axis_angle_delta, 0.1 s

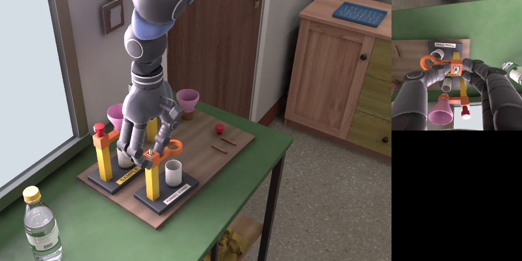R 647 -382 163, 1 0 -100, 66 75 1, 23, tips 0 -25 176, 15 21 178, -15 21 178. Base. Camera 552 358 804, 0 -79 -62, -100 -1 2

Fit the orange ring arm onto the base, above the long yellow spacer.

position: 0.0 0.0 -0.1; gripper: 3.0; thumb: 0.0 -0.4 0.0; index: 0.0 0.4 0.0; middle: 0.0 0.4 0.0
base: 0.0 0.0 0.0
